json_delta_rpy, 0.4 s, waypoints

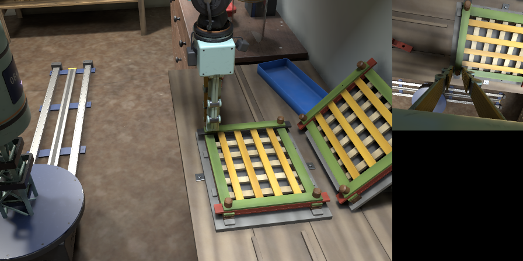R 712 -312 70, 0 0 -100, 0 -100 0, 32. Camera 563 -1142 706, 10 77 -63, 99 -13 -1

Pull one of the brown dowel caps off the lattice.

{"arm": {"position": {"x": 0.3, "y": -0.4, "z": -11.4}, "rotation": {"roll": -0.1, "pitch": -0.2, "yaw": 0.0}}}
